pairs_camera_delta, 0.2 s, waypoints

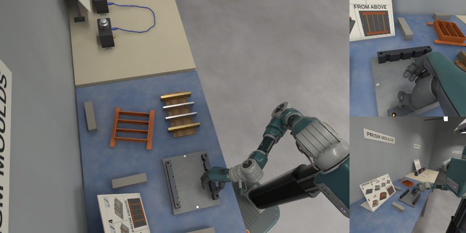R 156 318 1164, -25 71 66, -91 -41 10, 30, tips 15 25 124, 21 69 125, 4 70 125, -13 70 122, -27 72 110. Base. Camera 1294, 8 -42 -91

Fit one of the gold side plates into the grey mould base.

position x=-17 y=-48 z=+20 rotation rx=-1.9 ry=+2.5 rz=+8.0 grip=-1 thumb thumb_x=+0 thumb_y=+0 thumb_z=+0 index index_x=+0 index_y=+0 index_z=+0 middle middle_x=+0 middle_y=+0 middle_z=+0 ring ring_x=+0 ring_y=+0 ring_z=+0 little little_x=+0 little_y=+0 little_z=+0 | base forward=+0 left=+0 turn_left=+0.0
